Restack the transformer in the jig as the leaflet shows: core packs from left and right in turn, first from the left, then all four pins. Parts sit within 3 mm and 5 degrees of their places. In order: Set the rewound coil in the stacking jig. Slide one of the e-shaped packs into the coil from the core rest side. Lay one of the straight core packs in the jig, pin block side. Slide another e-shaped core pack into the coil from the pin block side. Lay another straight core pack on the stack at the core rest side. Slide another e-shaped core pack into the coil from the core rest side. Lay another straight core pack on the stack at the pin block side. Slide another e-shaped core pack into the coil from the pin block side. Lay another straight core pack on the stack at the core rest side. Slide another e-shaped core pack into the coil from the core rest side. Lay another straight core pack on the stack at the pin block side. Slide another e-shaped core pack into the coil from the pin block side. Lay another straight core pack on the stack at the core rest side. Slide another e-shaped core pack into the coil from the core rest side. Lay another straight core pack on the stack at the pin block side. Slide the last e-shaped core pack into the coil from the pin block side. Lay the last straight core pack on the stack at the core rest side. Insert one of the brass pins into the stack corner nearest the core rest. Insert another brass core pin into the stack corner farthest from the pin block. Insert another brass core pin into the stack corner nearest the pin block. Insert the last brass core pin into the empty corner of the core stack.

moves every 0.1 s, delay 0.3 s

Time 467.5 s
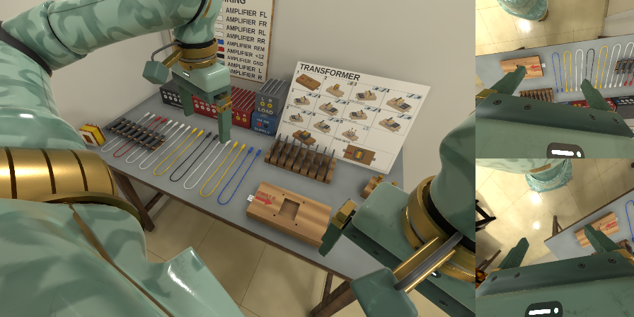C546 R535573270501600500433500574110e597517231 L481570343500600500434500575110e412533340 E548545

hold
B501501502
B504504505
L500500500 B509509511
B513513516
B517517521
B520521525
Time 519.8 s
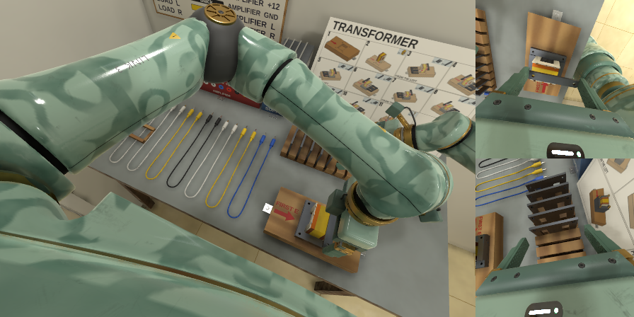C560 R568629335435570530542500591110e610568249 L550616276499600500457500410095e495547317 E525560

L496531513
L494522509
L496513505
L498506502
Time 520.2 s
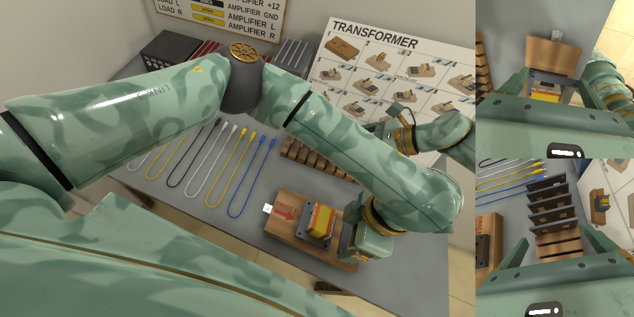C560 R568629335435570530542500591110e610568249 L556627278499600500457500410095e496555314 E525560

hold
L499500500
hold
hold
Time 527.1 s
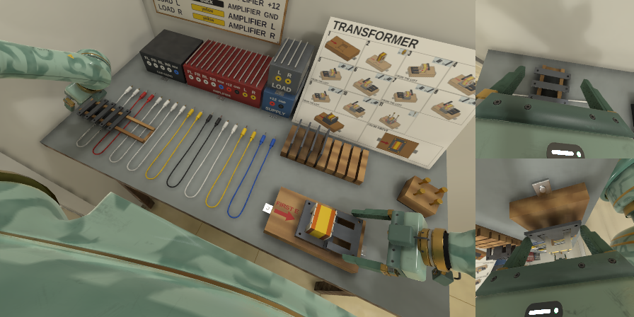C560 R559629278435570530458500409095e627557205 L373630385437570533548502588110e388544316 E525560

hold
L500500500
hold
hold
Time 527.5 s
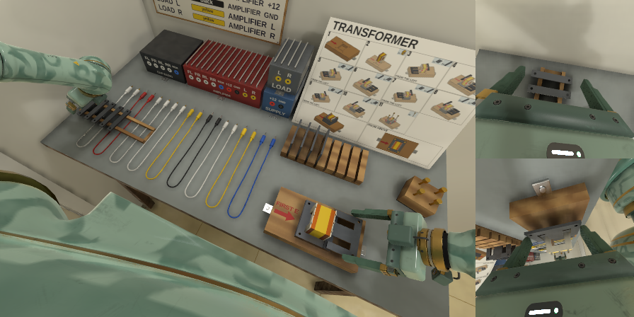C560 R559630278435570530458500409095e627557205 L371633386437570534548501588110e390546317 E525560

hold
R500500500 L498504500
L495508501
R499501500 L493512502e503510501
R497502500499500500500 L492513503500500499500
R494501502 L494511502
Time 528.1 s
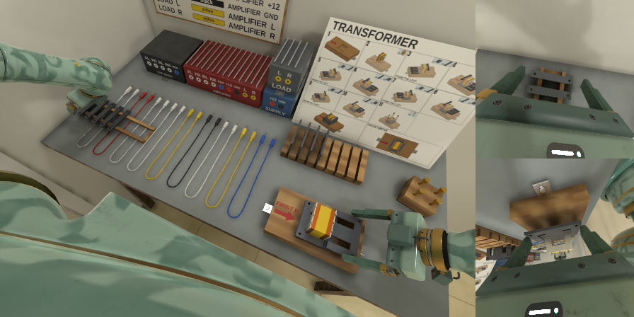C560 R559630278435570530458500409095e627558205 L370635386437570534548501588110e391547318 E525560

R490500504 L497505501
R484500506 L499502500
R480499509 L500500500500500500475
R480499509
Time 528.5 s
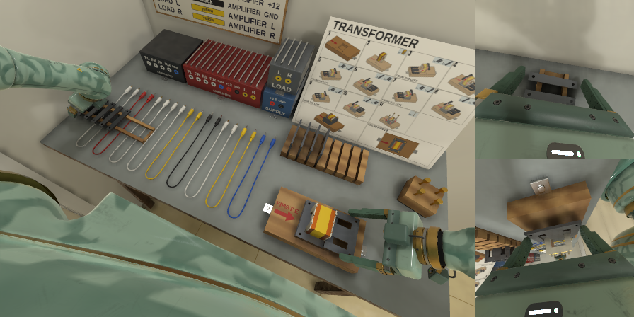C560 R556630279435570529458499409095e626559207 L368640387438570534548501588110e392550318 E525560

R483500507
R489500504
R495499502
R498499500
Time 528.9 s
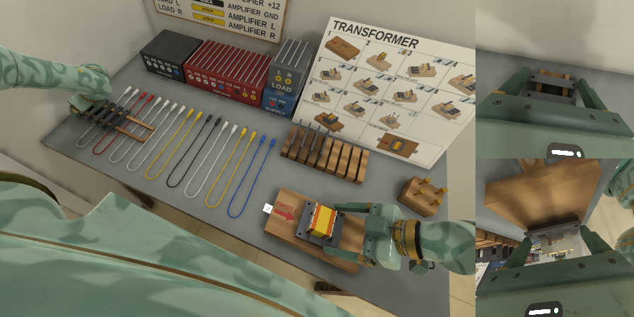C560 R549630283436571529458499409095e625561212 L368640387437570534548501588095e392550318 E525560

R499499500
hold
hold
R500500500500500499515
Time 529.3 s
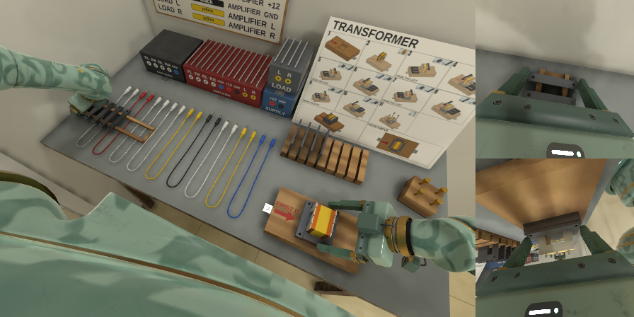C560 R546630284435570529458499409095e625563215 L368640387438570534548501588095e392550318 E525560

hold
hold
hold
hold
hold
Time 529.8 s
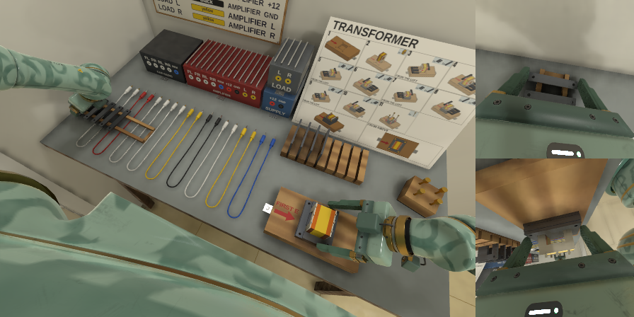C560 R546631284436571530458500409095e625563215 L368640387438570534548501588095e392550318 E525560

hold
hold
R502494499502499500500 L500495499
R504487498504496499500e504489496 L502489498499501500500
R505476500510490497500 L510481494497502500500
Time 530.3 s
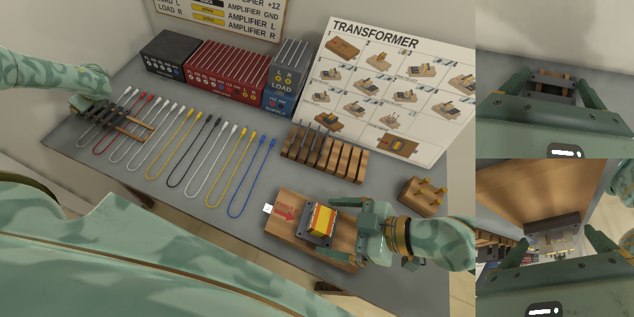C560 R546631284436571529458500409110e625563215 L368640387438570534548501588095e392550318 E525560

R505468503516484496500 L519476488494505499500
R504465509523477494500 L530475482490510498500
R504467514528473492500 L539478476485515497500
R505473520531471491500 L546483473481519496500
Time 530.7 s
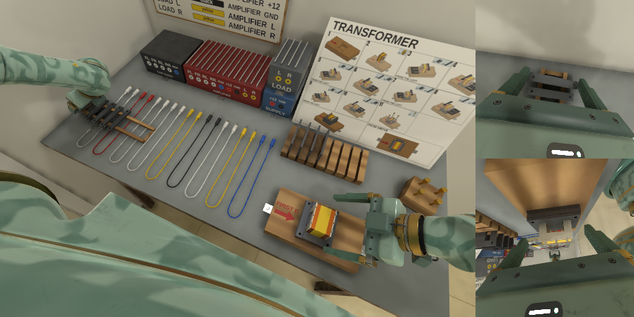C560 R549621284435569531472515405110e627557213 L373633385439572533552505585095e388546315 E525560

R506479524533471491500 L549488471479522496500
R508485528534471490500 L550491470480524495500
R509491530534472490500 L550492470481525494500
R509496531534473490500 L551494469482526493500
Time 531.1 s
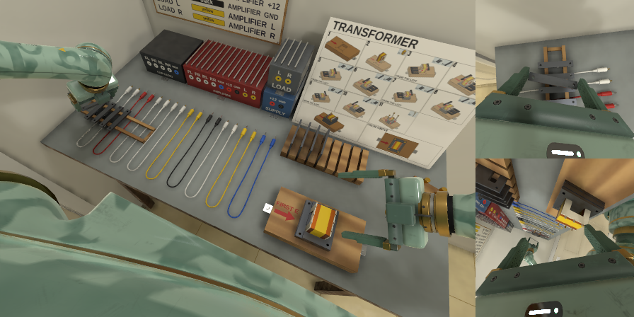C560 R550610291431565532509552415110e627554214 L389626376450582529570519569095e383542310 E525560

R509500531534474489500 L551495469483526493500
R509504531535475489500 L551496469484527492500
R509507531536475489500 L552496469486527491500e505496507
R509509530536476489500 L552497469487528491500
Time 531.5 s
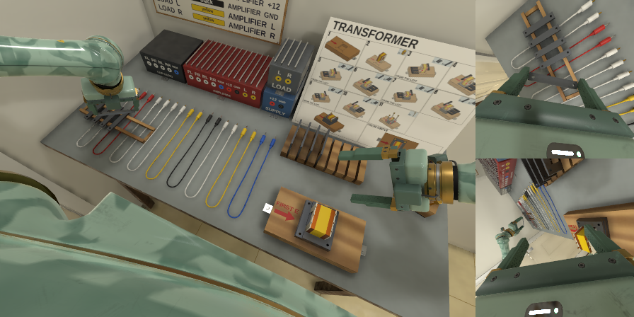C560 R555607306426558533550581470110e625559222 L413622361469593519593526526095e381540308 E525560

R510510530537477488500 L552497469488528490500
R509512529537478488500 L552498468490528489500
R508514528537478488500 L552497468492529489500
R508516527538479488500 L553498468493529488500
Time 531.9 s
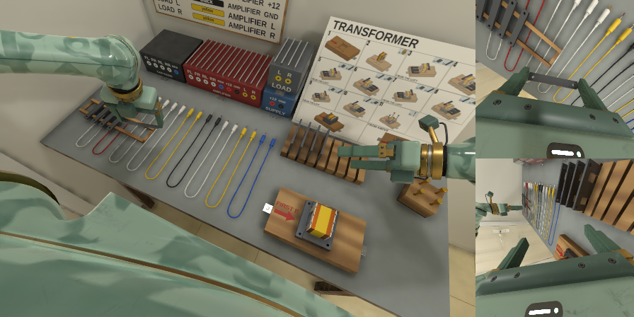C560 R558610318422552535561575526110e621565228 L433621349485598511598516486095e382539310 E525560

R508519526537480488500 L553499469493529487500
R506523523532483489500 L552499468495529486500
R504524519525487491500 L552498468497529485500
R501523513516493494500 L553498468498528485500e521506517
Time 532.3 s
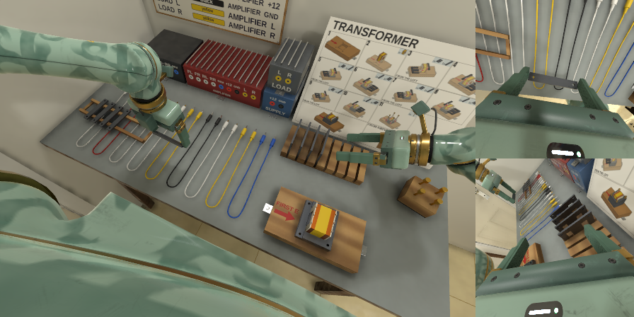C560 R562616330419545536554534577110e614573237 L455620336505600502584497446095e387540315 E525560

R498520507508497497500 L553499468499528484500e526506518
R498512503 L552500468501528483500
R499505501 L552500468503527482500
L552500468504526482500
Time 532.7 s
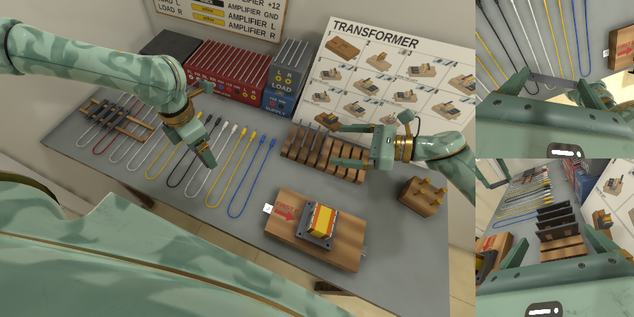C560 R562626337417542537542502591110e604578247 L478620323524597491552480417095e395542322 E525560

R500500500 L552500469505526482500
L552501469506525481500
L552502469507524480500
L551503469507522480500
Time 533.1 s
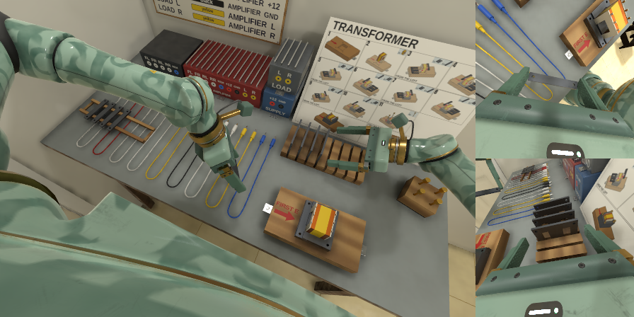C560 R562629338417542537541501591110e601580249 L503620308544588481503478403095e411550330 E525560

L549505470508519481500
L544511473506514485500
L537515477504510490500
L525517484503505494500e527515497
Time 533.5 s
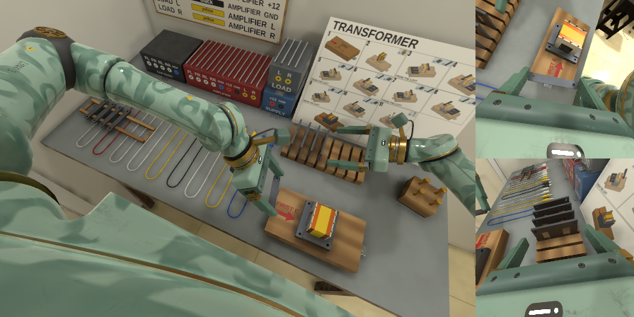C560 R562629338417542537541501591110e601580249 L525622296559576473466493406095e426562332 E525560

L515516491e519507499
L507511495e512501500
L502506498e507498501
L500502499e503498501
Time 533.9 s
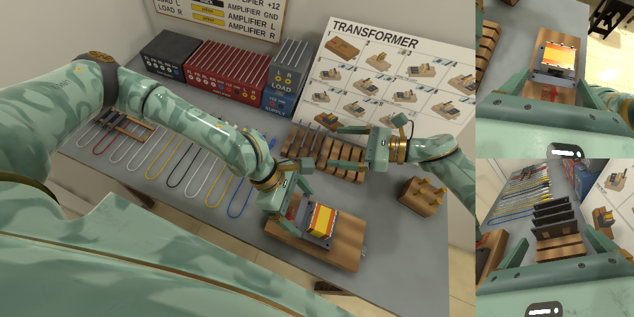C560 R562629338417542537541501591110e601580249 L536628289564571471457501410095e436568331 E525560

Le501499501
hold
hold
hold
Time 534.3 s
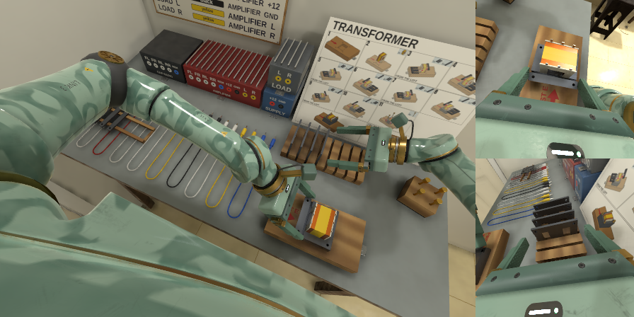C560 R562629338417542537541501591110e601580249 L537631288564571471458501409095e440568331 E525560

R497503501 L501501499
R494506503 L502502499500501500500
R491508504 L502503499e507496502
R491508504501500500500 L502503499e507495502
R492506503 L502502498e506496502
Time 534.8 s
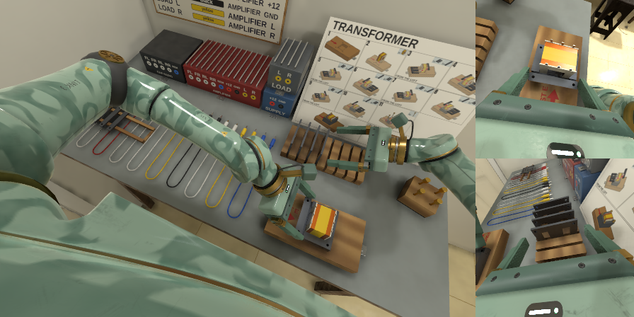C560 R561630338417542537541501591110e600580251 L538631288564571470457501410095e440568331 E525560

R496504502 L501501498e505496502
hold
R499500500
hold
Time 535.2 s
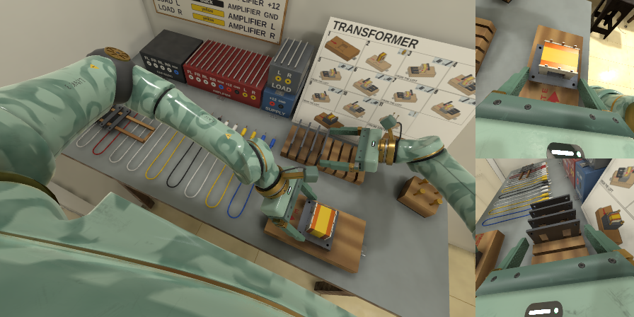C560 R558633340417542537541500591110e597581252 L539632288564571470457501410095e443566332 E525560

R500499499500500500475
hold
hold
hold
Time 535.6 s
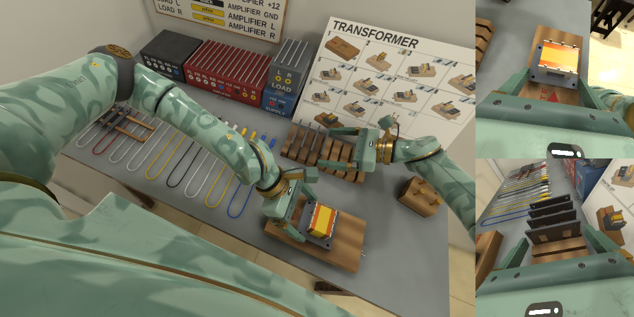C560 R557633340417542537541500591109e597581253 L538632287564571470457501410095e443566332 E525560

hold
hold
L500499500500500500515
hold
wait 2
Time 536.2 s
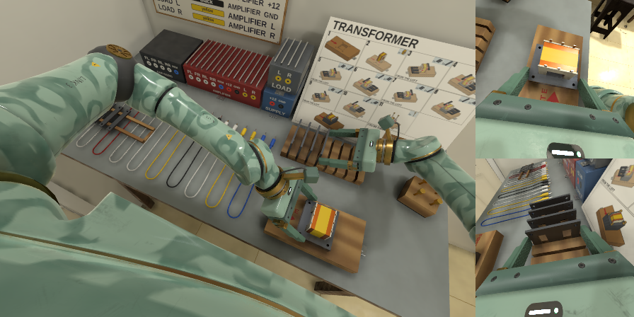C560 R558633340417542537541500591096e597581253 L538632287564571470457501410099e443566332 E525560

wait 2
R500496499 L498495501
R500491499 L493490503499499501500e497486505
R499481500 L484485508497496503500e489476508
R499472499 L474483514495492506500
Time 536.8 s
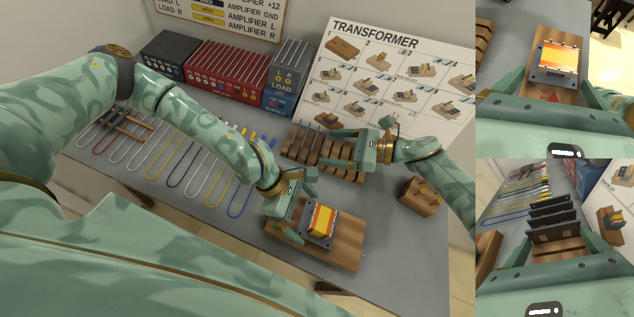C560 R558633340417542537541500591096e597581253 L538632287564571470457501410110e443565332 E525560

R497466496499500497500 L464485521491487509500
R493466491497500493500 L457489526488482512500
R487472484494500488500 L454493527486478515500
R482478478491499483500 L453496527485476516500e459480493
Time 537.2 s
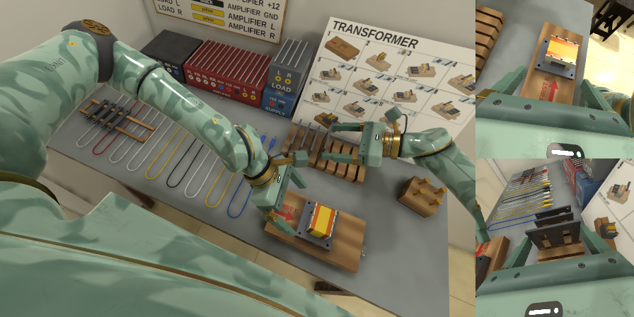C560 R557624340418543537542500591096e601579250 L530626292562573471465493406110e438557335 E525560

R479485474490499479500 L453497528485475516500e458484489
R478491472489500477500e511459511 L452498529486474516500e461483487
R478494471488500476500 L451499529487473516500
R478495470488499476500 L451500528488472516500
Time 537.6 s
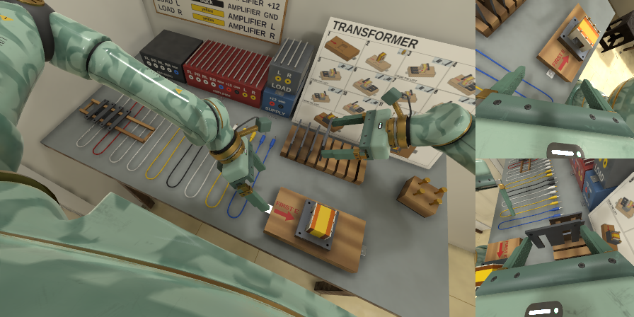C560 R552613333429563532541500591096e612569246 L510623305554580475502469405110e420547334 E525560

R479497471488499476500 L452500528489472515500
R479498471488500476500 L452501529490472514500
R479499470488500475500 L452501529490471514500e470499478
R479501470488500475500 L451501529491471514500e473501478
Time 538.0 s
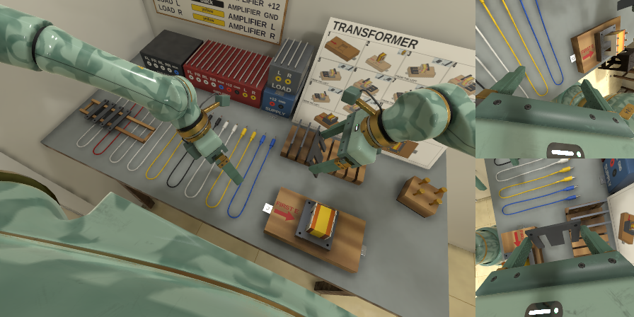C560 R542612320457588520541500591096e614552252 L489622317545587479547457423110e403540328 E525560

R479504470488500475500 L451501529492470514500
R480506471489500475500 L451501529493470513500
R482511472489500475500 L451502529494470513500
R485516475489500476500 L451503529494469513500
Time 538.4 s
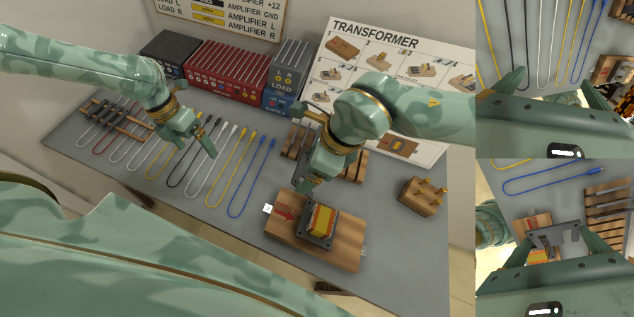C560 R533612305497600502542500591096e597538271 L466622331534593485585463463110e388538316 E525560

R489522480491500481500 L451503529495469512500
R494525485493500486500 L452503529497468511500
R500523490496500492500 L452503529498468511500
R503519495499500496500 L451503529498468511500
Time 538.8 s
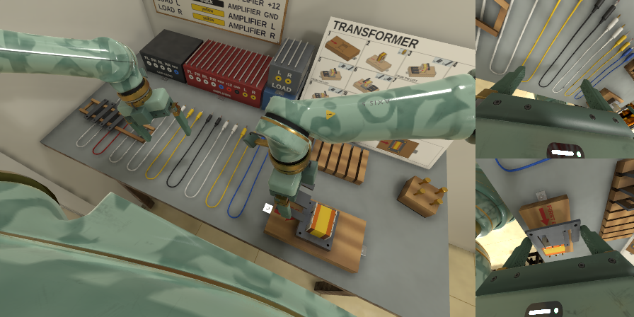C560 R527620295531594487542499591096e573537283 L445623343523597489597478509110e382538309 E525560

R502511498 L452504529499469510500
R501505499 L452505529500468510500
L452507529501469509500
L453509528502472508500
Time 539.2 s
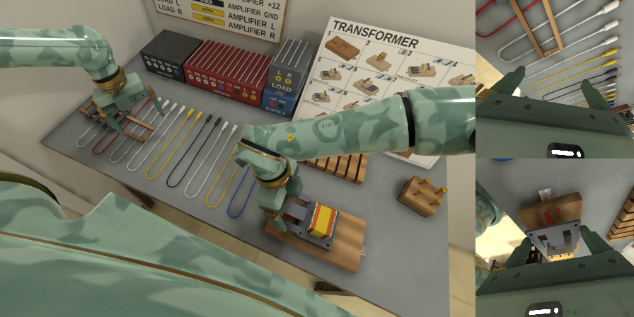C560 R527628292539591484542499591096e567542284 L424625356512599494584493553110e380538306 E525560

L459514525502478507500
L467518520502484505500
L478519513502491503500
L489516507
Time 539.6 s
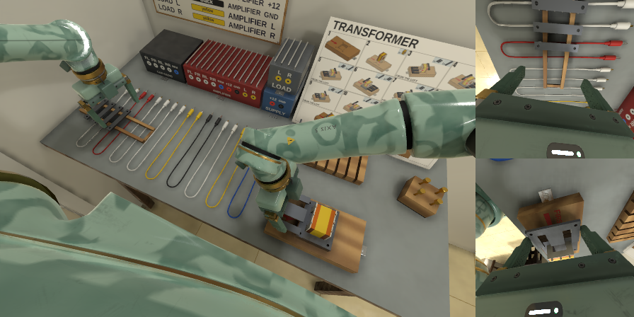C560 R527629292538591484542498591096e567542284 L405629367502600498556500583110e382539309 E525560

L496511503
R500499499 L498505501
hold
L500500500
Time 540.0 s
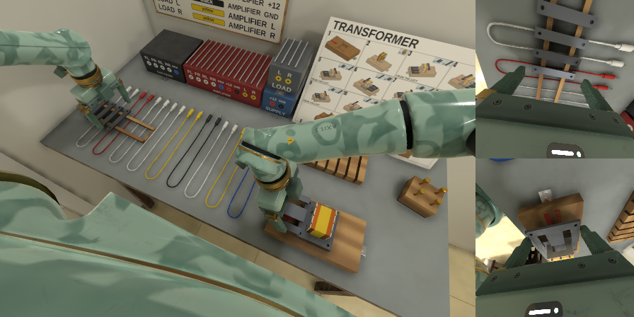C560 R527629292538591484542499591096e567542284 L399635371500600500549500587110e384541312 E525560

hold
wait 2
R501500499499500500500 L500503499500499500500
L500507498
R503501499 L500510498
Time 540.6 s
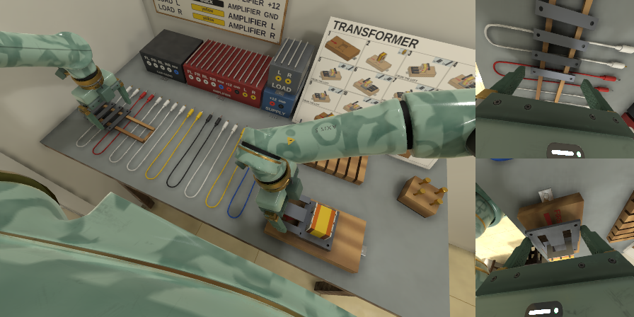C560 R527629292538591484542499591096e567542284 L399636371499600500549500587110e385542313 E525560

R505502498500500499500 L500511498
R508502496 L500508499
R511501494 L500504500
R516500492
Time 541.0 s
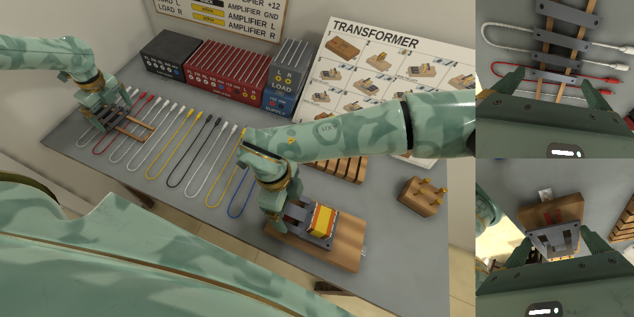C560 R528629292538591483542499591096e568542284 L399639371499600500549500587110e386542313 E525560

R520499490 L500500499500500500475
R520499490
R517499491
R511500494
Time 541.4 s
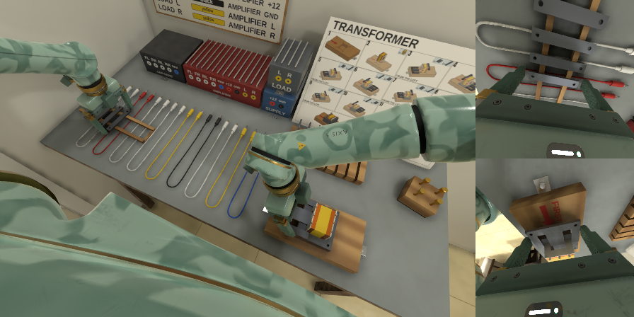C560 R533630289539590483542499591096e572542283 L399642371499600500549500587110e387544314 E525560

R505500497
R502499499499500500500
hold
hold
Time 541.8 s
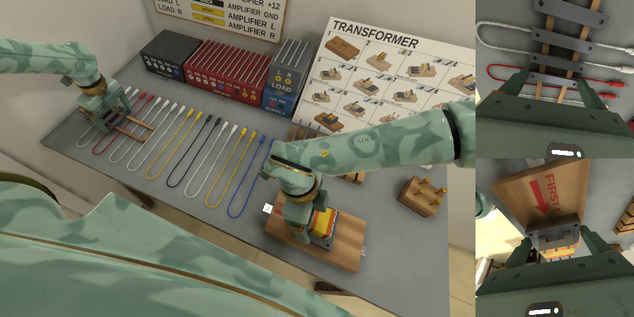C560 R540630286539591483542499591096e578541281 L398642371499600500549500587095e387544314 E525560

hold
R500500499501500500514
hold
hold
hold
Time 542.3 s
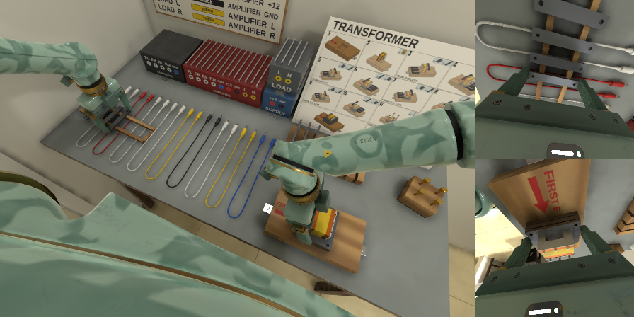C560 R541630286539590482542500591096e579541281 L398642371499600500549500587095e387544314 E525560

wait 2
R498494501 L501495499
R496487503500500502500 L503491497
R496477508503500506500 L510487491
R498470513505500511500 L519483485
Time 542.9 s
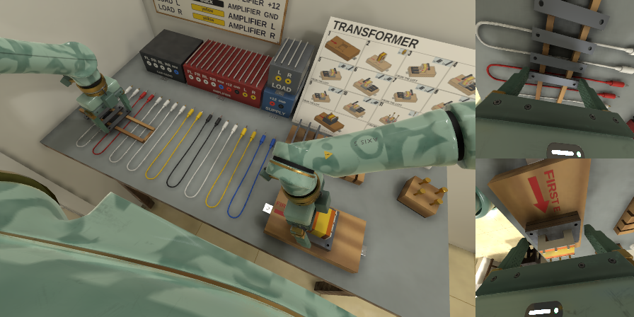C560 R541630286539591483542499591110e579541281 L398642371499600500549500587095e387544314 E525560

R503469521507500517500 L530483479
R508473529509500521500 L538486474
R512481536511500523500 L543490472499502500500
R514489540511500524500 L545492472499505499500
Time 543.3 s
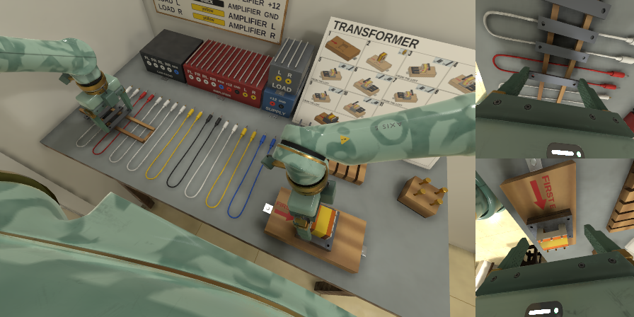C560 R539620291528595488542500591110e589533276 L405636366499600500548500587095e382541309 E525560

R516496543511500524500 L545493472499509499500
R517501544511500524500 L545493472499513500500
R517506543512500524500 L546494471499518500500e510496513
R516510543512501524500 L546494471500524500500
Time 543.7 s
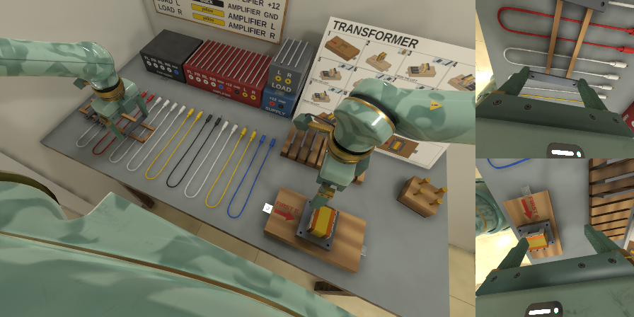C560 R543612305497600501541500591110e603534266 L421632356499600500552500586095e381540308 E525560

R516514542511501524500 L545493472500529499500
R515517540511500523500 L545493472499532499500
R512522533510500519500 L544493472499533500500
R508526526508501514500 L545493472500534500500
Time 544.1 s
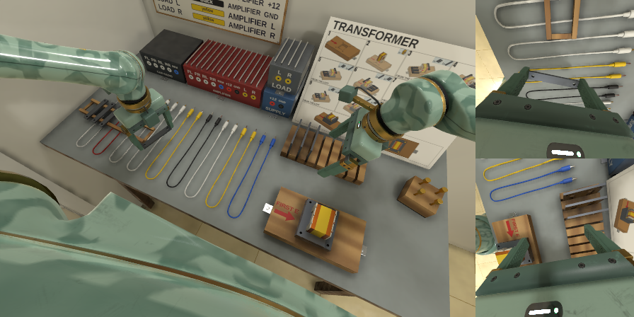C560 R550614324462591517541500591110e612547256 L441629344499600501573500569095e386539314 E525560

R503525516505501509500 L545493471500534500500
R498521507 L544493471499533500500e540498525
R497513502 L544493471499533499500e544497523
R498506501500500501500 L544493471500534499500
